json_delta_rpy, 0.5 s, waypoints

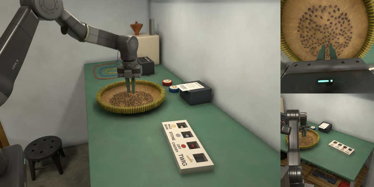R 673 173 70, -1 0 -100, 78 -63 0, 14. Camera 295 -656 467, 42 81 -42, 88 -48 -5

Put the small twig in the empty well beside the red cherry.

{"arm": {"position": {"x": -6.3, "y": 3.4, "z": -46.4}, "rotation": {"roll": -0.2, "pitch": -0.6, "yaw": -0.5}}}
